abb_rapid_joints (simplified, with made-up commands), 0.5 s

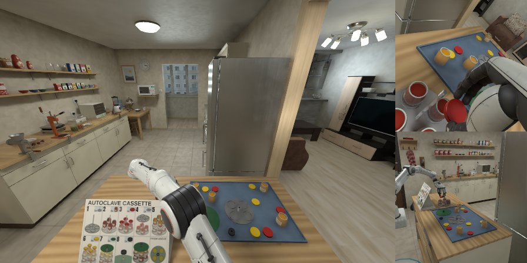R joints -41 50 60 -67 104 86, 655 339 141, 1 -1 -100, 35 -94 1, 46, tips 21 31 176, 34 98 178, 9 98 178, -14 59 83, -31 58 75. Torso joints 574. Base. Camera 35 159 819, 93 0 -37, 0 -100 0
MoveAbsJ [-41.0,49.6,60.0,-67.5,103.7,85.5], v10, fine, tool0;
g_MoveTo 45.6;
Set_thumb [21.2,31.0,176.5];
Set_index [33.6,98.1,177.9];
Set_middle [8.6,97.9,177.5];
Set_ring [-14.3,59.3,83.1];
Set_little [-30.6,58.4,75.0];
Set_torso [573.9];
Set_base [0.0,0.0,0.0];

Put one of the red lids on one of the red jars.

MoveAbsJ [-44.5,62.8,37.9,-74.0,120.9,78.0], v200, fine, tool0;
g_MoveTo 30.7;
Set_thumb [21.4,36.9,175.5];
Set_index [33.1,95.0,177.4];
Set_middle [8.6,94.7,176.6];
Set_ring [-14.6,59.5,83.0];
Set_little [-29.9,57.7,75.6];
